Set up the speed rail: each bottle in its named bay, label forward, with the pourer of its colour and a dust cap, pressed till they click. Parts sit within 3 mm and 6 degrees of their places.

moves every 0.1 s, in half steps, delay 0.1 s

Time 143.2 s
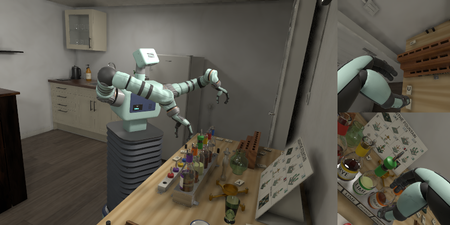C514 R522599503500600500591500458046t513510605i518569606m504569606e432528504 L596570618500600500403500476044t513489605i518432605m503432606e566546684

R466596502
R468596501
R471590501
R475578501
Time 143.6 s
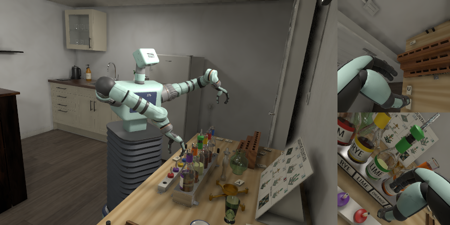C514 R516620503500600500591500458046t513510605i518569606m504569606e431540500 L596570618500600500403500476044t513489605i518432605m503432606e566546684

R482556501
R488536503
R492516502
hold
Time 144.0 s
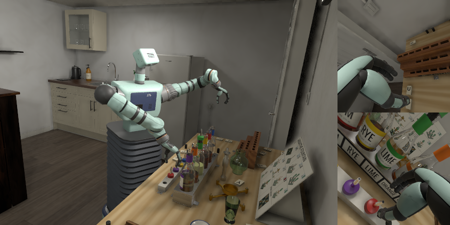C514 R513629503500600500591500458046t513510605i518569606m504569606e430546498 L596570618500600500403500476044t513489605i518432605m503432606e566546684

hold
R497508499
R497520499
R497534499
